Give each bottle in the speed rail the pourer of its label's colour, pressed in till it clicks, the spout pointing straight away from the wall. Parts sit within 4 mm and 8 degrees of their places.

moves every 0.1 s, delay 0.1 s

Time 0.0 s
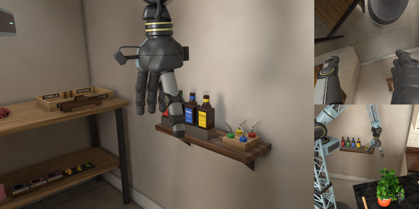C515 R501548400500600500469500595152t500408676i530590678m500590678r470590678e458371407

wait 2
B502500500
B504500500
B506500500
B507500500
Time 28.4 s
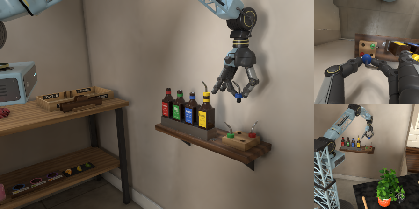C515 R578560517501600500428500570021t500477674i530602674m500521676r470602674e486441472

R466462540500475501500t500537480m500445463
R464470544500480501500
R461479548499483501500
R459485549499485500500
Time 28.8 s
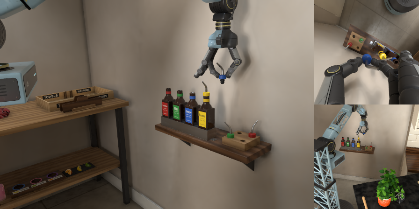C515 R564545534501600501409500541020t500477674i530602674m500521676r470602674e477428474

R458493549500483500500e482487521
R457501547500480501500
R461513540500476501500
R468523531500474500500
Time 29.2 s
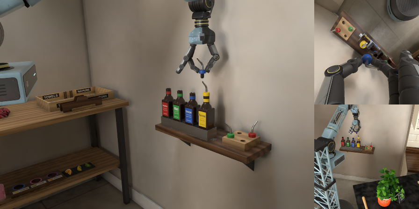C515 R546543554500600500401500515020t500477674i530602674m500521676r470602674e470423482

R479526518501480500500
R489522508501488500500
R495513502
hold
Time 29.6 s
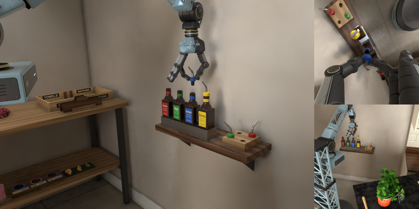C515 R538553561501600500401501489020t500477674i530602674m500521676r470602674e470425486

Ri500506496m500445462r500506496
hold
hold
hold
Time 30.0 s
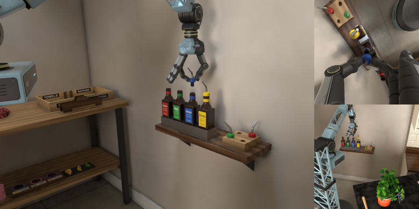C515 R538554561501600501401501490020t500477674i530603673m500521676r470603674e471426486

R500508501
R500516502
R500520502
R500516501
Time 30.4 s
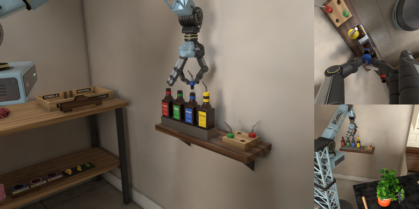C515 R538558561500600500401500490020t500477674i530603673m500521676r470603674e472428487

R500514500
R500514500
R500513501
R500512500
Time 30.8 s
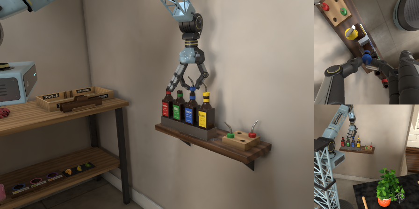C515 R538564561500600500401500490020t500477674i530603673m500521676r470603674e473431488

R500511500
R500511500
R500512500
R500515500
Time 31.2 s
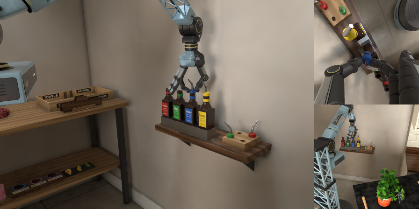C515 R538567562501600501401501490020t500478673i530603673m500521676r470603674e474433489

R500515499
R499513499
R499504499
R499496499
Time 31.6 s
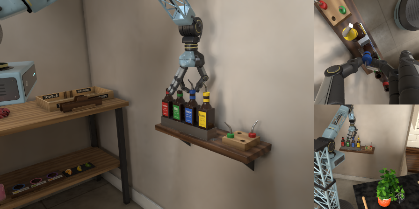C515 R538567562501600501401501490020t500478673i530603673m500521676r470603674e475434489

R500494499
hold
Rt500538479
hold
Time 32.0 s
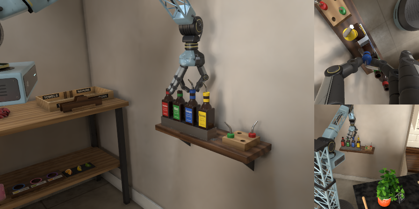C515 R538566561500600500401500490020t500477674i530603673m500521676r470603674e474433488

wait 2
R500499500t500520492i500503499m500468486r500503498
R500500500t500499500i500501500m500499500r500501500
R499500500m500499500
R499499500m500500499
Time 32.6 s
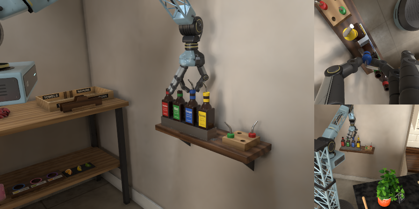C515 R538567561500600501401500490022t500476674i530605673m500522677r470602674e474433488

Rt500501499m500500499
R500498500t500500499i500502499m500501499
R500491501t500496500i500505497m500505500r500503498
R501481503t500496500m500506500
